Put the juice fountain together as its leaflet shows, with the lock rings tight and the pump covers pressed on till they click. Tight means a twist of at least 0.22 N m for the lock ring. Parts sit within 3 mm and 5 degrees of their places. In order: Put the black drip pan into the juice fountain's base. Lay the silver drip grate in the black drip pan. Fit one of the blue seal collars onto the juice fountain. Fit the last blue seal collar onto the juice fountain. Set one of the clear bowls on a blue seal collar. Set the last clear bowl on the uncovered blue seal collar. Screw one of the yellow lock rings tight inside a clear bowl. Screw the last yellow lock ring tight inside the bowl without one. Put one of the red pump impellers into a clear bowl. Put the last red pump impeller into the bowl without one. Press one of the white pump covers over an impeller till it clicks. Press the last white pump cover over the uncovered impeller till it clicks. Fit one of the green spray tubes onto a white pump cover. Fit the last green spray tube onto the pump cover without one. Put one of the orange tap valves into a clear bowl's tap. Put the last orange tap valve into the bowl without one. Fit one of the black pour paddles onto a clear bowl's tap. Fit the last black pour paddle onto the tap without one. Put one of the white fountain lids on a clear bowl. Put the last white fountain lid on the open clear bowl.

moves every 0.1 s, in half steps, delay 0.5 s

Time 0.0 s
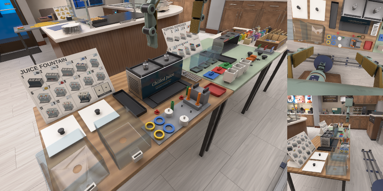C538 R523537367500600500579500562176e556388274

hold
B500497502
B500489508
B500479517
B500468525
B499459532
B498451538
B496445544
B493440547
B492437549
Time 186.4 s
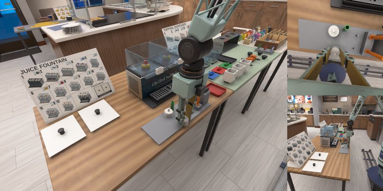C538 R541630370500600500579500562041e575439331

R496428552
R493424565
R493424570
R493424570
R493424570
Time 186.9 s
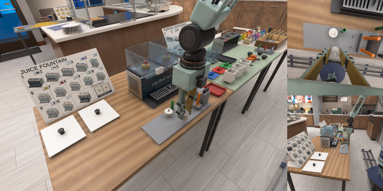C538 R540619372500600500579500562041e580434325

R493424570
R493424570
R492424572
R493424570
R493424570
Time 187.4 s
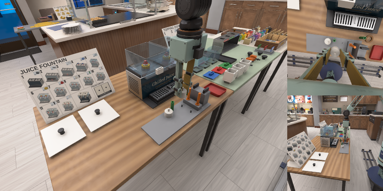C538 R539598389500600499579501562041e588429324

R493424570
R492426572
R492436575
R493448582
R492468590
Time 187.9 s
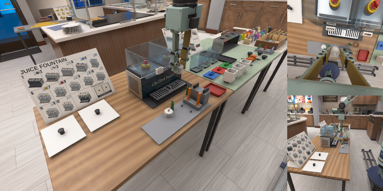C538 R537579406500600499579501562041e592429326

R489488599
R487508603
R490520603
R492540596
R491556586
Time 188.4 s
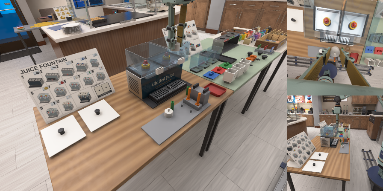C538 R535557428500600499579500562041e592433334

R491568577
R493572565
R495568545
R497556527
R498538510
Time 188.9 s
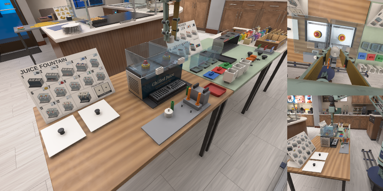C538 R532559455501600498579501562041e586450355

R497522503
R500508500
hold
R500500500
hold
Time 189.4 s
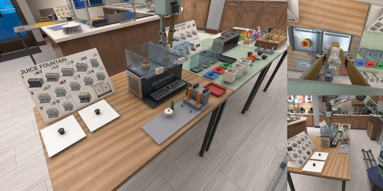C538 R531576470500600498579501562041e583465368

hold
hold
R500502500
R500508500
R500510500
R499512499
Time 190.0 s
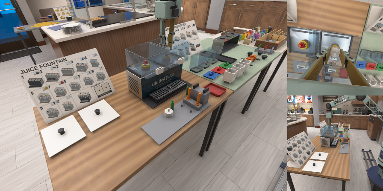C538 R531579470500600500579500562041e582465368

R499510499
R500512500
R500510500
R500510500
R500510500
R500512500
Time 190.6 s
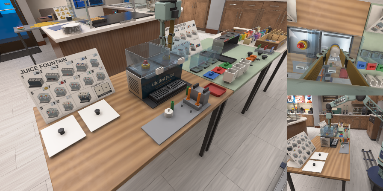C538 R531581470500600500579500562041e582466368

R500512500
R500510500
R500500500
hold
hold
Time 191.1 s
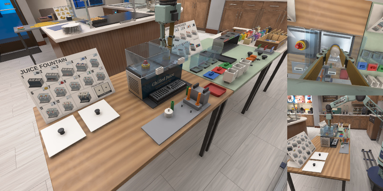C538 R531584470500600500579500562041e582466369

hold
hold
hold
R500506500
R500512500
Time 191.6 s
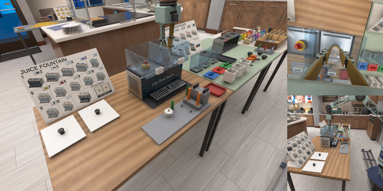C538 R531584470500600500579500562041e582467369

R500520500
R500524500
R500524500
hold
R500514500
R500504500
R500498500
R500494500
R500492500
hold
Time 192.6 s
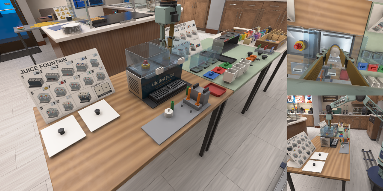C538 R531585470500600500579500562041e582467369

hold
R500500500
hold
hold
hold
R500500500500500500511
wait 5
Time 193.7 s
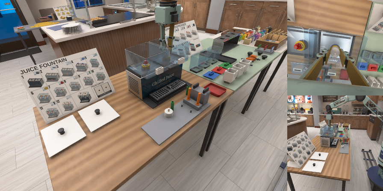C538 R531585470500600500579500562041e582467369

R500486500
R500472500
R499452496
R499440493500502500500
R500426479499506499500
R498420464499508499500
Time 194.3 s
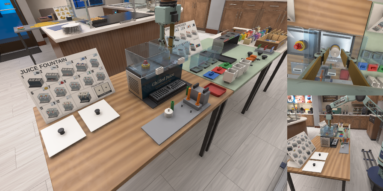C538 R531585470500600500579500562052e582467369

R495428446500512500500
R496442429499516501500
R494468412497520500500
R493488402497522500500
R490496393497522500500
